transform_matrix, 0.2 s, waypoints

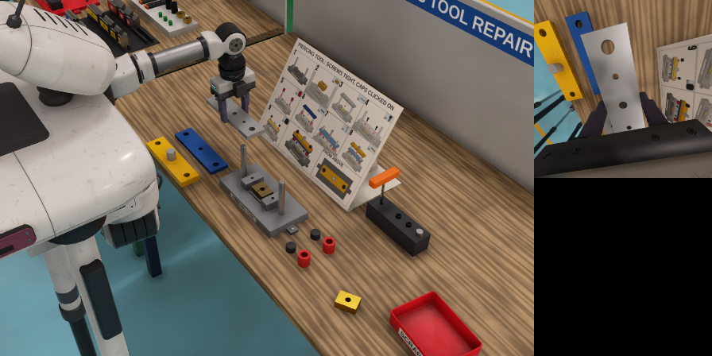R 685 324 151, 0 0 -100, 100 0 0, 56. Base. Camera -26 -871 1140, 42 62 -66, 82 -57 -1
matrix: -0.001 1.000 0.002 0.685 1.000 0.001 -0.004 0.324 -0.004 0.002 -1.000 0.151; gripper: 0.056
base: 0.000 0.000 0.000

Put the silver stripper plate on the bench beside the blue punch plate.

matrix: -0.003 1.000 0.005 0.697 1.000 0.003 0.002 0.371 0.002 0.005 -1.000 0.123; gripper: 0.046
